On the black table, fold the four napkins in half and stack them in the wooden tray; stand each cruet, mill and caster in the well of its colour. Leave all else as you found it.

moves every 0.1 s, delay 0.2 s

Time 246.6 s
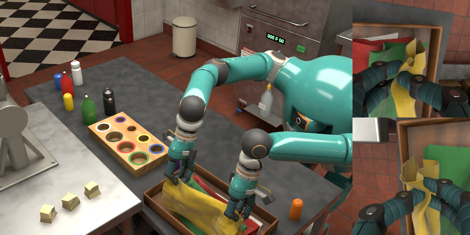C536 R502697447481596481569527567000t500508641i512518646m488523645e534651530 L542700416486598485430480431000t500492638i512483645m488484645e625650432

R505508505502500498500 L503505504502500499500
R505508505503500497500 L504505505502500498500
R505507505503500497500 L505504505502500498500
R506507506503500497500 L505504505502500498500
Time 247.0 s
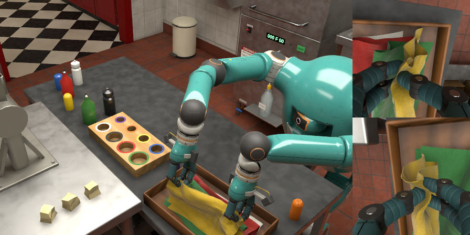C536 R503701449482597483569525568000t500508641i512519646m488523645e532652532 L543702418487598488430482431000t500492638i512483645m488484645e625651432

R507506507503500497500 L505504505502500498500
R507506507503500496500 L505504505502500498500
R507506507503500496500 L505504505502500498500
R506506507503500497500 L505504505502500498500
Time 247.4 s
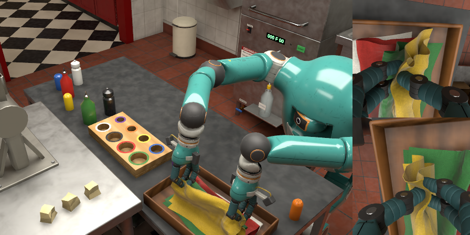C536 R506704452487598487570519569000t500508641i512519646m488523645e531654532 L545704420490599491430487430000t500492638i512483645m488484645e625651431

R506505507503500497500 L505504505502500497500
R506505507503500496500 L505503504502500497500
R507505507504500496500 L505504505503500497500
R507505507504500497500 L505504505503500498500
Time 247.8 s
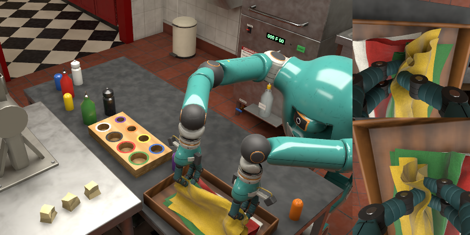C536 R509706455491599492571512570000t500508641i512519646m488523645e530655533 L547706423494600494429491430000t500492638i512483645m488484645e625652430

R507505506504500497500 L505503505503500498500
R506505506503500496500 L505503504502500497500
R506504506503500497500 L504503504502500497500
R504502505502500498500 L503502503
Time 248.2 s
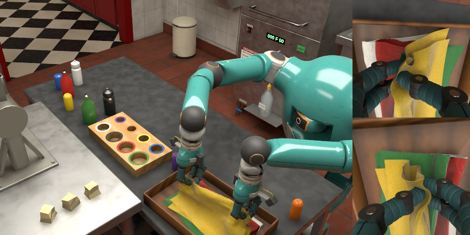C536 R512708458497600497571505570000t500508641i512519646m488523645e530656533 L549707425497600498429496430000t500492638i512483645m488484645e626653430

hold
hold
L500501500
hold
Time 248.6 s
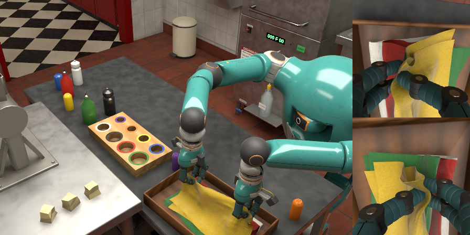C536 R514709460500600500571500570000t500508641i512519646m488523645e530656533 L551708426500600499429499430000t500492638i512483645m488484645e626653430

L500500500
hold
R502501501 L501500501501500499500
R504503503501500499500 L502501502
R505503505502500498500 L503502502502500499500
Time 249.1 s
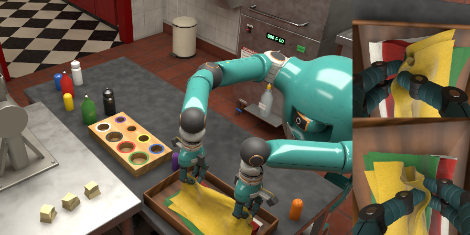C536 R514709460500600500571500570000t500508641i512519646m488523645e530656533 L551708426500600499429499430000t500492638i512483645m488484645e626653430

R506503506502500498500 L503502502502500498500
R505502506502500498500t500513490i500479492m500488497 L502502502502500498500t500491494i500517493m500518493
R504502505t500495499i500490496m500494499 L502501503t500508502i500507497m500507497
R504501504501500498500t500473504i500503500m500501501 L503501503502500498500t500528507i500495500m500494500
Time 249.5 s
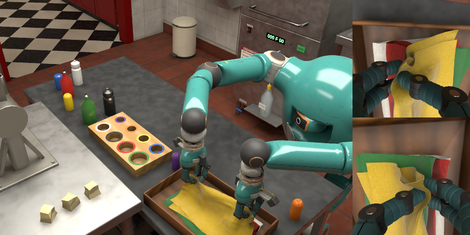C536 R516710462502600502571497570000t500508641i512519646m488523645e529657534 L552709427502600502429503430000t500492638i512483645m488484645e625654430

R505501504502500498500t500467505i500509501m500504502 L504500504t500529507i500490501m500489501
R505500505502500498500t500467504i500512502m500506502e500495501 L505500505502500498500t500535507i500487502m500486502
R506500506502500498500t500483501i500508501e499496503 L505499505t500517503i500492502m500491502
R506498506t500494500 L506500505502500498500t500508501m500497501
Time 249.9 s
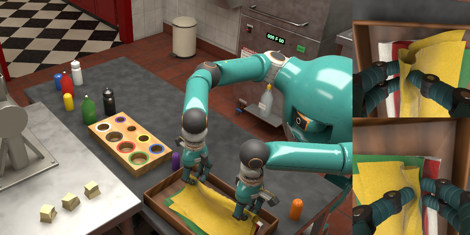C536 R518711464504600504571494570015t500488644i512519645m488523645e528657535 L553709429504600504429506430014t500512643i512481645m488482645e625654430

R507499506502500498500 L506500506
R507498507502500498500 L506499506502500498500t500499500
R507498507503500497500t500501500 L507498507503500497500
R507498507503500497500 L508499507503500496500
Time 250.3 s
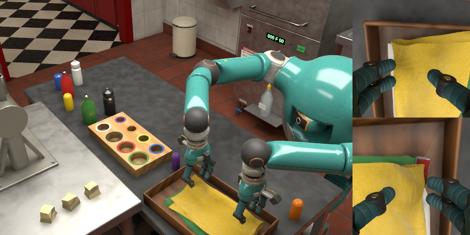C536 R521710467507600507571490570038t500472645i512527647m488526646e527656537 L555709431507600507429510430039t500529646i512473647m488473647e627654429

R508498507503500497500 L508499507503501497500
R508498508503500497500e498500502 L508499507503500497500e503497499
R508498508503500497500e498498503 L508499508502500497500
R508497508502500498500e498497504 L508498508502500498500
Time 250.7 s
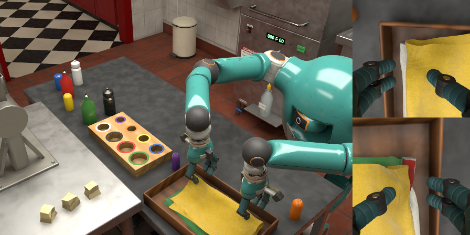C536 R524710470511599511571485569037t500472645i512527647m488526646e527655538 L559709434511599511429516431038t500528646i512473647m488474647e627654428

R507496507501500498500e497498505 L508498507502500499500
R507496507501500498500 L507497506501500499500
R506495506 L506496506
R504494504 L504495504
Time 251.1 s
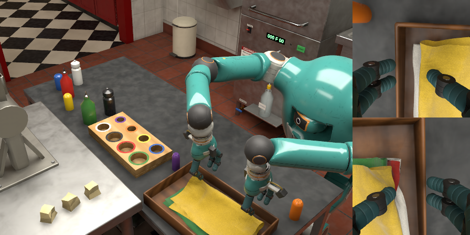C536 R527708473514598514570480569037t500472645i512527647m488526646e526655540 L562708437514598514430520431038t500528646i512473647m488474647e629653428

L502497502
hold
hold
R500499500500500501500t500499500i500501500m500502500 L499499500t500501500i500499500m500499500
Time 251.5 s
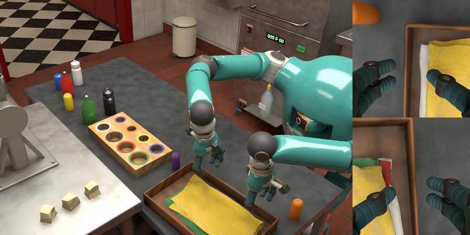C536 R529706475515598514570479569037t500472645i512527647m488526646e525654541 L564706439515598514430520431038t500528646i512473647m488474647e630652427

R500497500499500501500t500496500i500503500m500504500 L499498500499500501500t500503500i500497500m500496500
R499494499498500502500 L500496499498500502500
R498493499498500503500t500496500i500504500m500504500 L500494498498500502500t500503500
R497491499498500503500t500497500i500504500m500504500 L499491497498500503500t500504500i500497500m500497500
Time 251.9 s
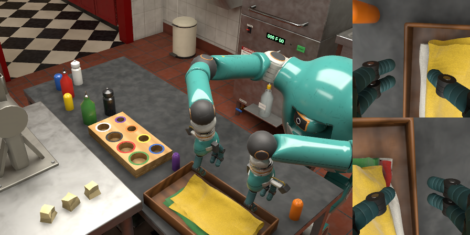C536 R529706475514598513570481569041t500471645i512528647m488528646e525653542 L564706439514598513430519431041t500529646i512472647m488472647e630652427

R495490499497500502500t500496500i500504500m500504500 L498490497498500503500i500497500m500497500
R495488499497500502500t500496500i500504500m500504500 L498489496497500502500t500504500i500495500m500496500
R494487499497500503500t500496500i500504500m500504500 L498488495497500502500
R493486499497500504500 L497486495497500503500t500504500i500496500m500496500
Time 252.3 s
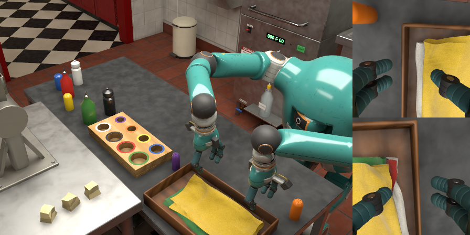C536 R527702474510599510571486569049t500466645i512532647m488533646e525651543 L563702438510599510429514431048t500533646i512469647m488468647e632649427

R491486499497500504500 L498485494497500504500i500497500
R488484500496500504500 L498483493496500504500t500503500i500497500m500497500
R486483501496500504500 L498482492496500505500t500502500m500497500
R487484501496500504500 L498483493496500504500
